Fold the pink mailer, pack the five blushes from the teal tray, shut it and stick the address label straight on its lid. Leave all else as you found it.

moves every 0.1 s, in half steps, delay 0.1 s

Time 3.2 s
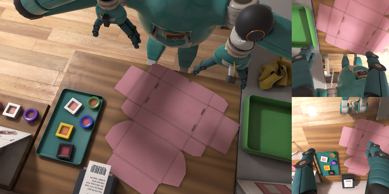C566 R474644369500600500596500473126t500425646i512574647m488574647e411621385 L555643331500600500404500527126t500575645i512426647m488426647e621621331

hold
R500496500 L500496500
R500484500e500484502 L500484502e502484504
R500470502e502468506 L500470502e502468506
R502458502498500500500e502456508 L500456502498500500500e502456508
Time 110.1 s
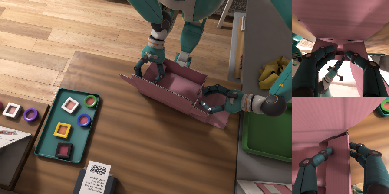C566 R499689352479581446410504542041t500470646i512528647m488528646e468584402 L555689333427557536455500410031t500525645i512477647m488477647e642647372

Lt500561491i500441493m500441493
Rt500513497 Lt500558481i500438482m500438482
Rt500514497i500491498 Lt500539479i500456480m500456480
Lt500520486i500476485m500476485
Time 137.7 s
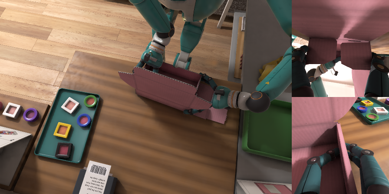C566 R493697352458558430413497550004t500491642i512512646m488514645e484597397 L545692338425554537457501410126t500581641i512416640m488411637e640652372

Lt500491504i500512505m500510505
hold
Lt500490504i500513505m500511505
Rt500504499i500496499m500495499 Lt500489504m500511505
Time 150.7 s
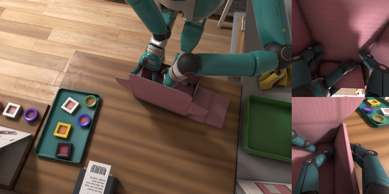C566 R492698349463560429410496544026t500478645i512521647m488521647e481596397 L514697350469594514461501408093t500557645i512447646m488446646e607646351

Lt500496500i500508501m500505500
Lt500496500m500505500
R500496500505500497500 Lt500497500m500505500
R500492500515498492500t500502500 Lt500497500m500505500
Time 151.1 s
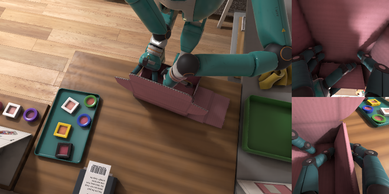C566 R492698349463561430410496544026t500478645i512521647m488521647e481596397 L514697350469594515461502408085t500552645i512447645m488452647e606646351

R498490500520496489500i500500499 Lt500497500m500505500
R499488502521496484500 Lt500497500i500503501m500505500
R499486504520494481500 Lt500497500m500505500
R500484506518488475500e447460520 Lt500497500m500505500
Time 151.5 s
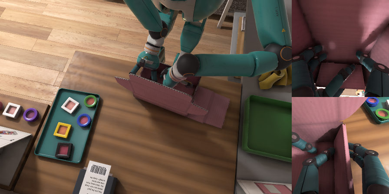C566 R492696349471573438409499541026t500478646i512521646m488521647e475590399 L514697350469594515461502408079t500549645i512447645m488458647e606646351

R500484508515486471500 Lt500497500m500505500
R500484508515486471500t500501500e426476527 Lt500497500m500505500
R501484510515484469500e413488532 Lt500497500m500505500
R499484511513484470500i500499500m500499500e420496533 Lt500497500m500505500
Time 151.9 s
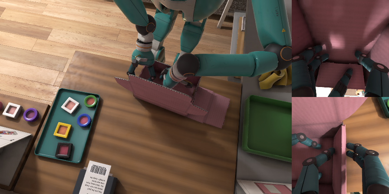C566 R493693352493584446406513533027t500478646i512522646m488522647e462583403 L514697350469594515461502408073t500545645i512447645m488463647e606646351

R499486511509486469500e428500533 Lt500495500m500505500
R498486509506488466500e426512535 Lt500495500m500505500
R497488511503488464500e418522541 Lt500495500m500505500
R497488511501490465500i500498500m500497499 Lt500495500m500505500
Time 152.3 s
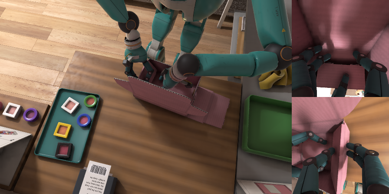C566 R493690354519586452409534525028t500478646i512522647m488523647e445583411 L514697350469594515461502408065t500540645i512447645m488469647e607646351

R497490511499490465500 Lt500495500m500505500
R497490511499490465500i500498500m500497499 Lt500495500m500505500
R497490511501490465500i500497500 Lt500496500m500505500
R498490509501490465500t500501499m500497499 Lt500496500m500505500
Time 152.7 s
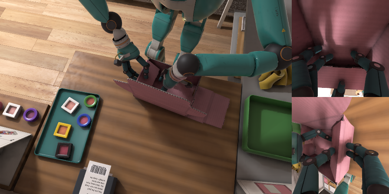C566 R493688357543578454419556519027t500478646i512522647m488522647e431589419 L514697350469594515461502408056t500534645i512447645m488475647e607646351

R498490509499488465500 Lt500496500m500505500
R499490511500488467500i500497499m500496499 Lt500496500m500505500
R498494509500492475500t500499500 Lt500496500m500505500
Lt500496500m500505500
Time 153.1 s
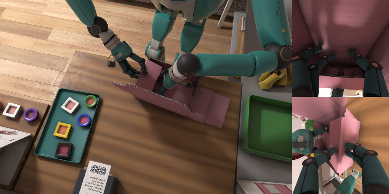C566 R493686360564565459434574513025t500479645i512521647m488521646e425593424 L514697350469594515461502408049t500530645i512447645m488481647e607646351

R502500500m500498500 Lt500496500m500505500
Ri500498499 Lt500496500m500505500
Lt500496501m500505500
Lt500496501m500505500
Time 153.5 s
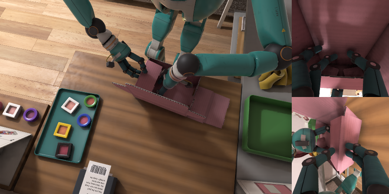C566 R493686360566563459436576513025t500478645i512520646m488520646e424594424 L514697350469594515461502408041t500525645i512447645m488487647e607646351

Lt500495500m500505500
R501500498502500500500t500502500i500499500m500499500 Lt500494500m500505500
R498500499502498491500t500504500i500501500m500499500 Lt500494500m500505500
R493500498500494485500m500499500 Lt500494500m500504500
